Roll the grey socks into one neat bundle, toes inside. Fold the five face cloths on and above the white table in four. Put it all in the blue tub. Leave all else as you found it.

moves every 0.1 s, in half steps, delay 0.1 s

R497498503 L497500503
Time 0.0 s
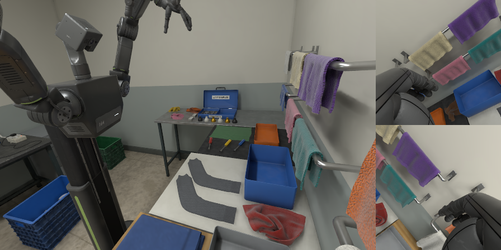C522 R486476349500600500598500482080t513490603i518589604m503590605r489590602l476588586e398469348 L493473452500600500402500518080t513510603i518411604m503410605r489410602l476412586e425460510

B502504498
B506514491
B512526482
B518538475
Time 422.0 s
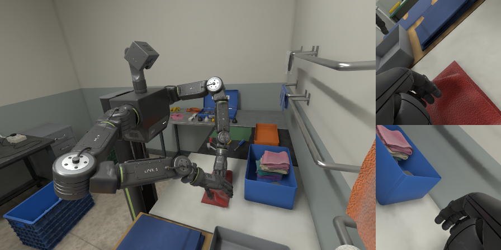C522 R519622377524597502597476504056t512504605i517574606m503574605r489574602l477575591e422563343 L526646429499600499535501594059t513496605i518424605m503424605r489424602l477422591e536544496

hold
R499498502
hold
L499502502
L499508502
L501516502
L498526501
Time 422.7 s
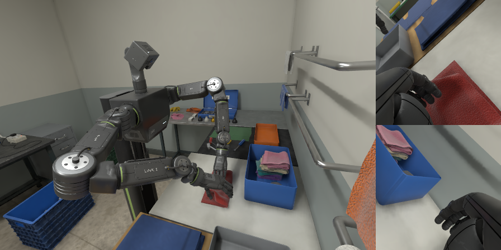C522 R519622377524597502597476504056t512504605i517574606m503574605r489574602l477575591e422563343 L526646429499600499535501594059t513496605i518424605m503424605r489424602l477422591e536545496

L498530501
L498532501
L498528501
L498526501
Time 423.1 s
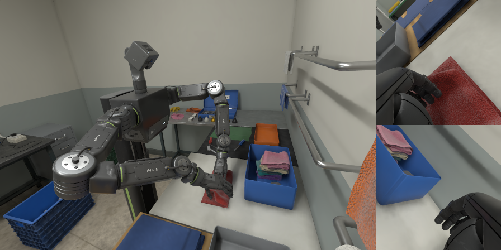C522 R519622377524597502597476504056t512504605i517574606m503574605r489574602l477575591e422563343 L526651429499600499535501594059t513496605i518424605m503424605r489424602l477422591e536549496

L499522502
L499518502
L499514502
L501510502
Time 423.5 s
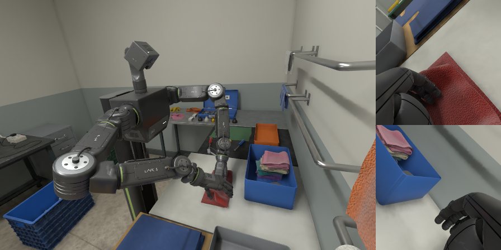C522 R519622377524597502597476504056t512504605i517574606m503574605r489574602l477575591e422563343 L526655429499600499535501594059t513496605i518424605m503424605r489424602l477422591e536553495

L499508502
hold
L499504502
Lt500501499
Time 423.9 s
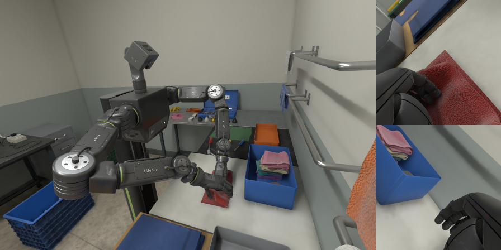C522 R519622377524597502597476504056t512504605i517574606m503574605r489574602l477575591e422563343 L526656428500600499535501594060t513497605i518424605m503424605r489424602l477422591e536554495

Lm501500500
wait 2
Lt500494500i500505500m500504500r500505500l500504501
Lt500493500m500505500l500505501
Li500506500r500505500l500505501
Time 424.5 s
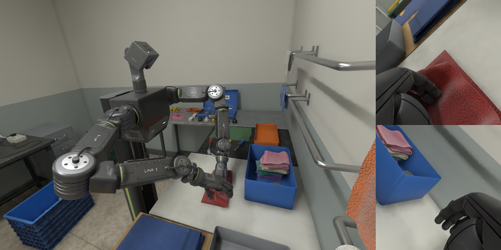C522 R519622377524597502597476504056t512504605i517574606m503574605r489574602l477575591e422563343 L526656428500600498535502594057t513496604i518426605m504426605r489426602l477425592e536554495

Lt500493500i500506500m500505500r500505500l500505500
Li500506500m500505500r500505500l500504500
Lt500494500i500505500r500505500l500504500
Li500505500m500505500r500505500l500504500
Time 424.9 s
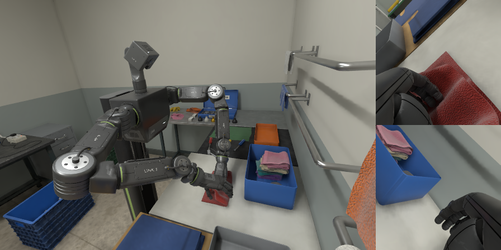C522 R519622377524597502597476504056t512504605i517574606m503574605r489574602l477575591e422563343 L526656428500600498535502594046t513490604i518431605m504431605r489432602l477431592e536554495

Lt500495500i500505500r500505500l500504500
Lt500495500i500505500m500504500r500505500l500504500
Lt500496501i500505500m500504501r500505500l500504500
Lt500496501i500505500m500504501r500505500l500504500
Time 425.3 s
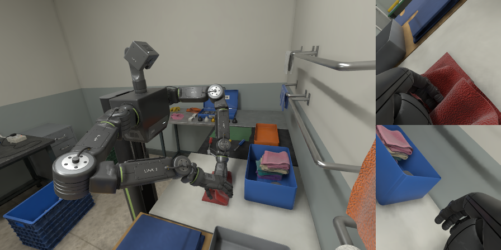C522 R519622377524597502597476504056t512504605i517574606m503574605r489574602l477575591e422563343 L526656428500600498535502594038t512487604i518436605m504436605r489438602l477436592e536554495

Lt500496500i500505500m500504500r500505500l500504500
Lt500495500i500505500m500505500r500505500l500504500
Lt500495500i500505500m500505500r500505500l500505500
Lt500495500i500505500m500505500r500505500l500505500
